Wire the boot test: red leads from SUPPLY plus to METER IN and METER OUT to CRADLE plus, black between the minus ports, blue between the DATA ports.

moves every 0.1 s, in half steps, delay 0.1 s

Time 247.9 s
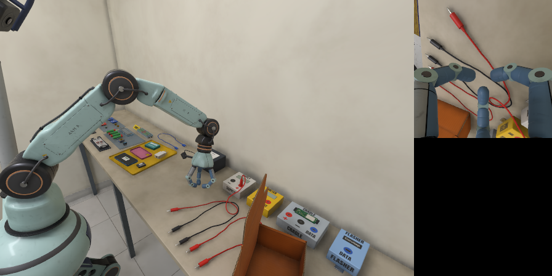C526 R494635416485594468580530552025t500480633i518510633m483511632e434532409

R470510476509532515500
R472508476509530515500
R476508478507526513500
R478508482507522511500
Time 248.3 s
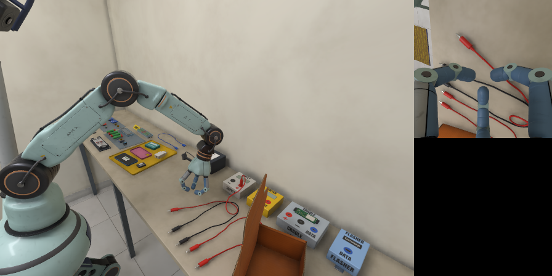C526 R487637411469593481587536534025t500480633i518510633m483511632e437532404

R485506487505516508500
R491502491502510504500
R496502496502506502500
hold
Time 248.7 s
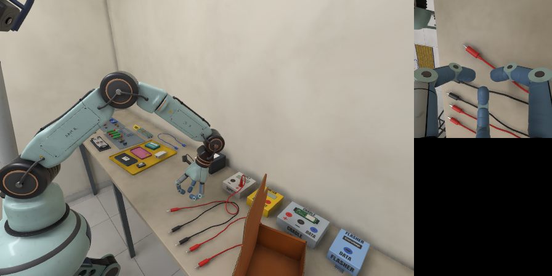C526 R483638408461591489588540524025t500480633i518510633m483511632e438532401

R500500500
hold
R494504498
R482518495
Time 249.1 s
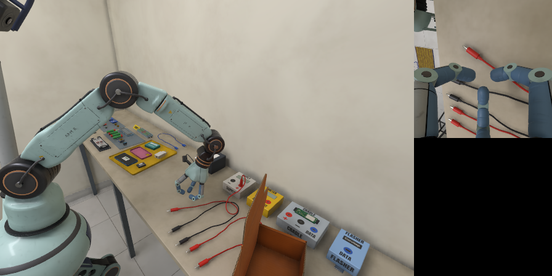C526 R483638408461591490588540524025t500480633i518510633m483511632e438532400

R471530492500498500500
R465538491
R463538491
R467538493
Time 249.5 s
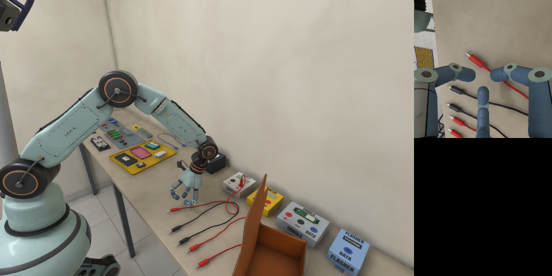C526 R476645406461591489588541524025t500480633i518510633m483511632e438532401

R477534494498498500500
R490530497
R498522500500500500500
hold
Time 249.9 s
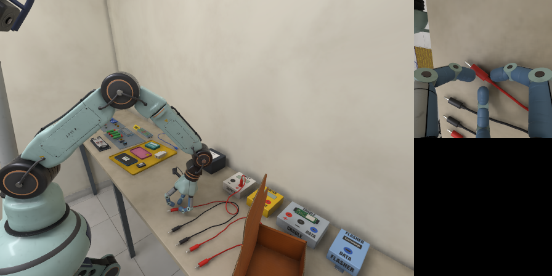C526 R472652405461591488588541525025t500480633i518510633m483511632e438533401

hold
hold
hold
R500502500
R502506498500502500500
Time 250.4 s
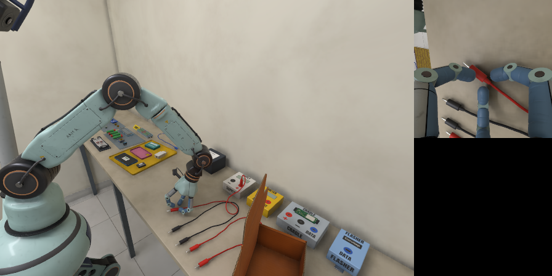C526 R473653405461591489588541525025t500480633i518510633m483511632e439534401

R502510496
R500510494
R500510494
R500510494
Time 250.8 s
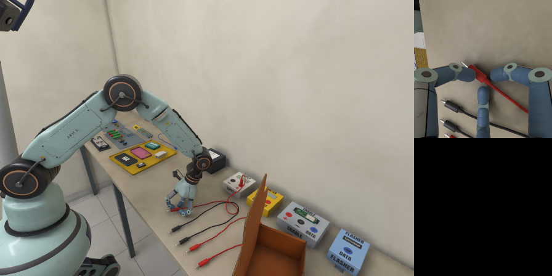C526 R473655404461591489588541524025t500480632i518510633m483510632e440535401

R500500502
Rm499500501
Rt500500501
hold
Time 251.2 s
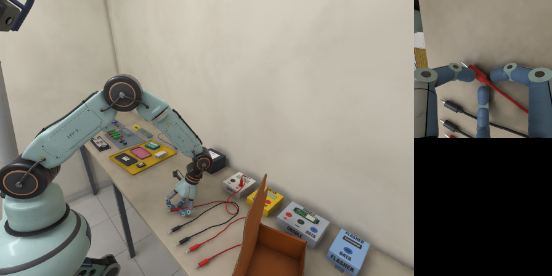C526 R473655404461591489588541524025t500479632i518510633m483510632e440535401

hold
hold
R500502502t500501500i498499499m502499499
R500504502t500503499i495498498m504497498
R500506500t500505497i493496496m507496496
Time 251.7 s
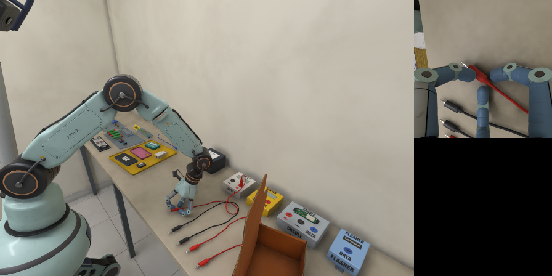C526 R473655405461591489588541524024t500480632i517510632m483510632e440535401

R500508500t500504499i496498498m504498498
Rt500504499i496498498m504498498
R500506500t500503501i497498499
R500508500t500502501i499499499
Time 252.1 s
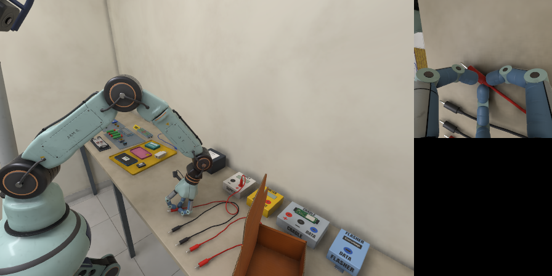C526 R473655405461591489588541524012t500484629i511507629m488507629e440535401

Rt500502501i498499499m503498499
hold
Ri498499499
Rt500501503
hold
